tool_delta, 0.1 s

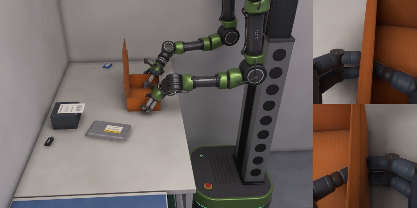R -90 874 1572, -66 74 -10, -9 6 99, 9, tips 0 -16 128, 12 10 127, -12 10 127. L -81 875 1332, -65 76 -4, -5 1 100, 4, tips 0 10 128, 12 -11 129, -12 -11 130. Base. Camera 892, -1 54 84, 100 2 0

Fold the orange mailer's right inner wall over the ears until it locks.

R504498497494502501492t500513493i500497499m500496499 L495502504499506500496t500491494i500507496m500508496 B500500500
